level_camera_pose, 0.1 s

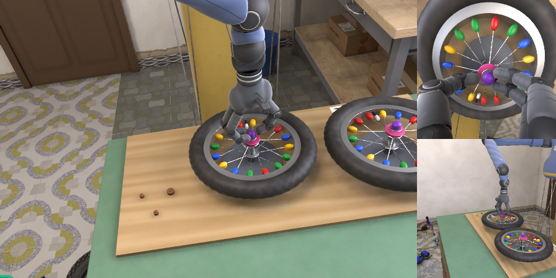R 43 671 744, 0 100 0, -95 0 -32, 23, tips 0 -24 159, 15 22 161, -15 22 160. Camera 789, -8 67 74, 99 11 0
R511668436500600500405500468023t500500500i500500500m500500500

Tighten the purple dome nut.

R511668436500600500428500431021t500502500i500498500m500499500
